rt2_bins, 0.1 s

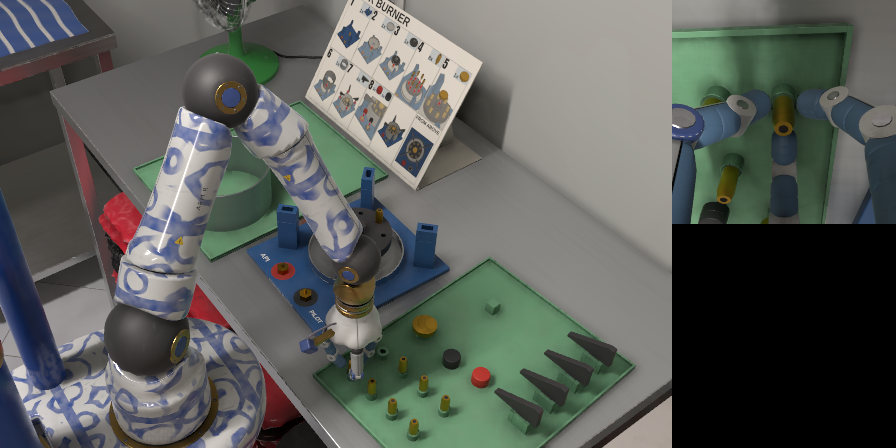R 371 -46 41, -1 0 -100, 46 89 0, 21, tips 0 -18 147, 16 9 147, -16 9 147. Base. Camera -149 -734 1175, 42 59 -69, 82 -58 0

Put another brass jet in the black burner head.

0 128 128 127 128 128 128 236 128 130 128 127 127 128 129 127 128 128 128 128
